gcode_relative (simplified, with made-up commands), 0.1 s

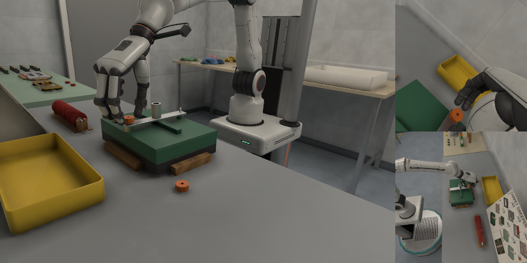R 692 92 939, 0 1 -100, 98 19 0, 42, tips 21 35 176, 33 98 178, 9 98 178, -14 57 94, -31 56 84. Camera 1016 686 1145, -65 -67 -35, -73 68 4

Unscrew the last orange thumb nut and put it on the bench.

G91 G1 X-0.3 Y1.2 Z-0.1 A0.1 B-0.2 C-5.3 S41.7
